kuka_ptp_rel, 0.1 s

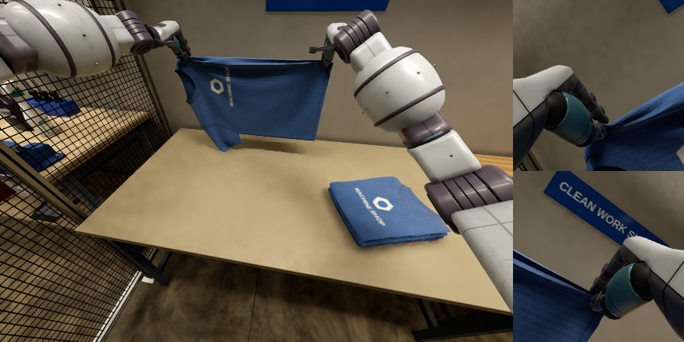R joints 99 23 -44 83 12 -60 42, 1034 -115 481, 69 0 -72, 72 1 69, 0, tips 22 45 153, 29 65 156, 7 63 155. L joints -41 126 69 71 46 -18 59, 1037 472 485, 70 0 -72, -72 -1 -70, 0, tips 20 -46 154, 32 -64 155, 5 -63 154. Torso joints 440. Base. Head 10 42. Camera 217 14 602, 73 13 -67, 17 -98 0

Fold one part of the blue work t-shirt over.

R: PTP_REL {A1 -1.05, A2 0.73, A3 0.09, A4 2.08, A5 -0.07, A6 -1.13, A7 0.20}
R: GRIP(0.6)
L: PTP_REL {A1 -0.89, A2 -1.44, A3 1.13, A4 2.15, A5 -2.63, A6 -0.79, A7 1.69}
